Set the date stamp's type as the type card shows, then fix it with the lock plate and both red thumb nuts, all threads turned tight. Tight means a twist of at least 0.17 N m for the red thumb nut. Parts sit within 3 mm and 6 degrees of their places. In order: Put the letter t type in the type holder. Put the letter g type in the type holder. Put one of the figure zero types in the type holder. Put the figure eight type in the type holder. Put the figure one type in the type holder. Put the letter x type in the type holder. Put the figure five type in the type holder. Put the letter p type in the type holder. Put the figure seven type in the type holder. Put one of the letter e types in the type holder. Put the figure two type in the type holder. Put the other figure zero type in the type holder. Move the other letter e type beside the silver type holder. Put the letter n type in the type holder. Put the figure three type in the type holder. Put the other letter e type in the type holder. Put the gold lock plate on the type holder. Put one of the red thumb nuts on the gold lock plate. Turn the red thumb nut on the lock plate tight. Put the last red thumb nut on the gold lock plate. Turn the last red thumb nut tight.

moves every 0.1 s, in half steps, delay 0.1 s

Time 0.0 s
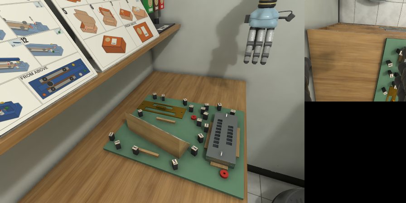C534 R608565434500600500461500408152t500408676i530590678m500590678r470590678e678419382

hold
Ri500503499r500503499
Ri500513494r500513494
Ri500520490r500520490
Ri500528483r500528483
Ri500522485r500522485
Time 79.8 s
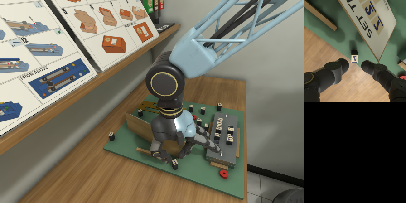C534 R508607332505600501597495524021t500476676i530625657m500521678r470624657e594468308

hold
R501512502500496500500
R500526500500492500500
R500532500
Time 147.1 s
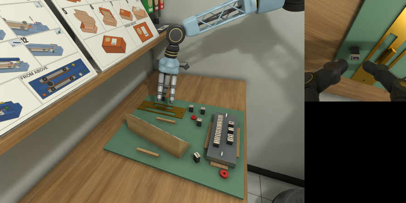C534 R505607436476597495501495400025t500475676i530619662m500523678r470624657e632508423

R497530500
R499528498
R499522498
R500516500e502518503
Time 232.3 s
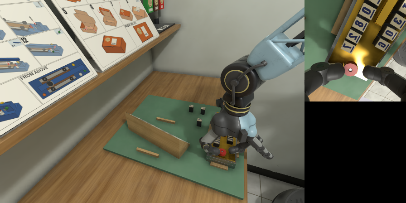C534 R550614338500600500600500503029t500470659i530625657m500523660r470622659e606457286

R502502522t500506498
R489502506t500506498
R481500495t500505498
R485500494t500502499
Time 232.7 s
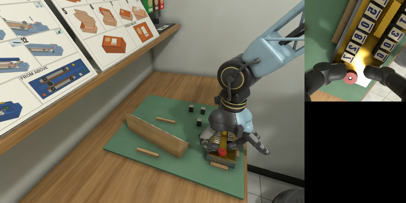C534 R549614341501600500600499502025t500475657i530625657m500524660r470622659e604458289

Rt500499500
Rt500498501
hold
R494500499
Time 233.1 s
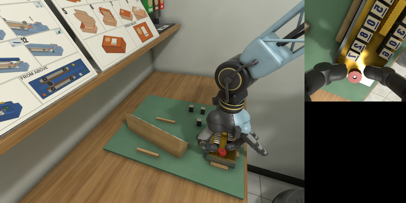C534 R548614341501600500600499502025t500475657i530625657m500524660r470622659e604459288

R484500499
R482498496498500501500
R487498487
R494500479
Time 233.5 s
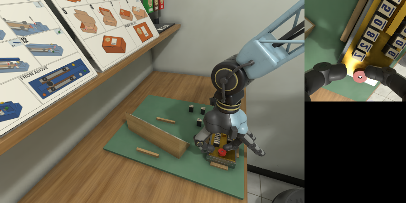C534 R545614340500600499600500502029t500475658i530625657m500526661r470622659e603460288

R496500472m500496499
R495502471
R494502472m500492498
R504502479m500491498
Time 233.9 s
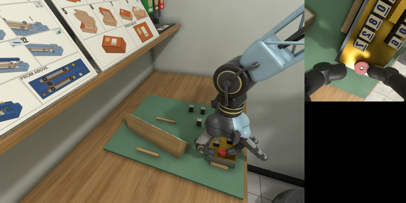C534 R545614335500600499600500502031t500474658i530625657m500529661r470622659e604460285

R528500496m500491497
R539498511m500493498
R529498521m500499500
R510500523m500503501
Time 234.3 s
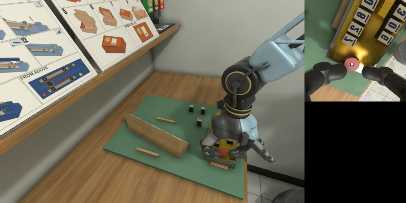C534 R550614335499600499600501502025t500472659i530625657m500520659r470622659e606457286

R506502528502500499500
R508502529
R508502529t500504498
R496502521t500505498
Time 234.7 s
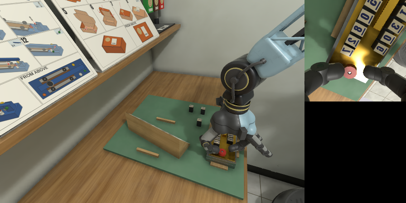C534 R550614339500600500600500503030t500470659i530625657m500523660r470622659e605457287

R472502506t500506498
R460500491t500503499
R472502481t500500501
R492500476
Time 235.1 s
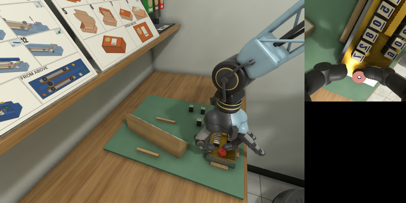C534 R545614341500600500600500502027t500475657i530625657m500526660r470622659e603459288

R496500472t500499500
R495502471t500499500m500495499
R493502472m500493499
R504502479m500491498
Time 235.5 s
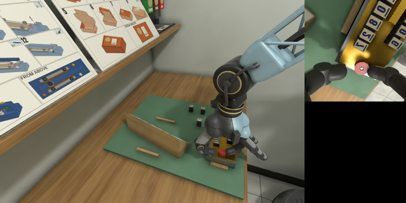C534 R545614336500600500600500502032t500474658i530625657m500529661r470622659e604460285

R529500495m500491497
R540500509m500492497
R529498521m500499500
R510500523m500502501
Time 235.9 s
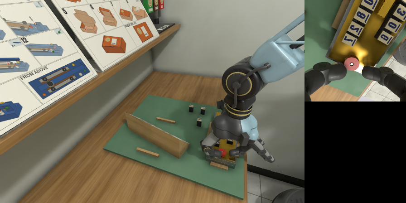C534 R550614335499600500600501503025t500472659i530625657m500520659r470622659e606457285

R505502526m500504501
R508502529t500504499
R508502529
R496502521t500506498
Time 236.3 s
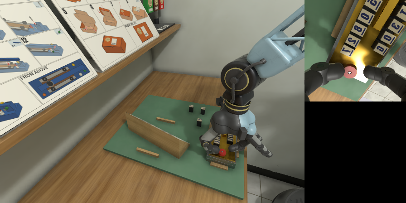C534 R550614340500600500600500503030t500471659i530625657m500524660r470622659e605457287

R472502504
R461500489
R472500481t500499500
R490500477
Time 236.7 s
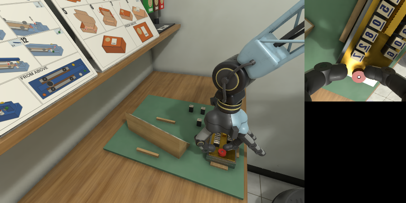C534 R545614340500600500600500502027t500476657i530625657m500526660r470622659e603459288

R495500474
R495500471m500495499
R495500471m500492499
R505502481m500490498
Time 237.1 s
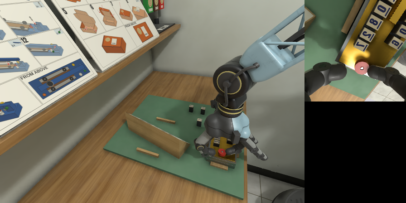C534 R545614335500600500600500502031t500474657i530625657m500529661r470622659e605460284

R529502495m500491498
R539500511m500493498
R529498521m500499500
R510500523m500503500
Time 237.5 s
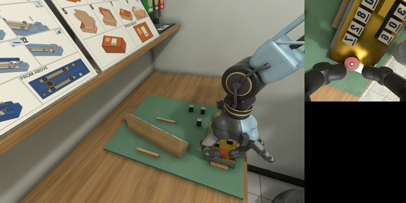C534 R550614335499600500600501502024t500473658i530625657m500520659r470622659e606457284

R505502526m500504501
R506502528t500504499
R508502529
R496502521t500505499
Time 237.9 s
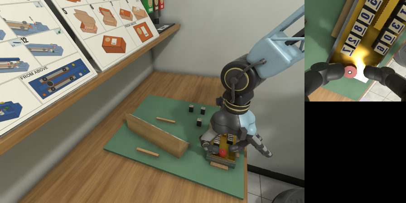C534 R550614339499600500600501503030t500471659i530625657m500523660r470622659e605457287

R474502505t500506499
R463500491t500503499
R472502481t500500499
R490500477t500499500
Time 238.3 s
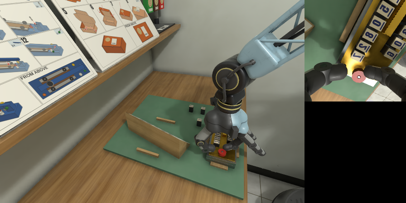C534 R545614340500600500600500502027t500476658i530625657m500526660r470622659e603459288

R496500472
R495500471m500495499
R493502472m500493498
R505502481t500499500m500491497
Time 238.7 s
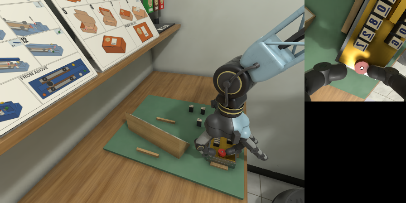C534 R545614335500600500600500502031t500475657i530625657m500529661r470622659e604460285

R529500495m500491497
R540498509m500493498
R529498521m500499500
R510500523m500502501
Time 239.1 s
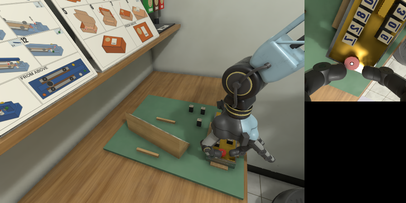C534 R550614335499600500600501502025t500472658i530625657m500520659r470623659e606457284

R505502526m500503501
R508502529t500504499m500503501
R508504529t500505499
R500504520
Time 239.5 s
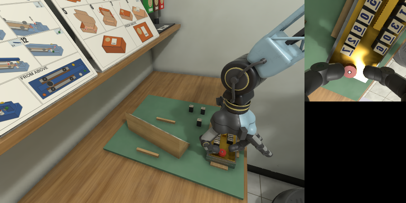C534 R550614340500600500600500502029t500471659i530625657m500523660r470623659e605457288

R486502505t500506499
R481500495t500505499
Rt500501500
R496500498t500499500
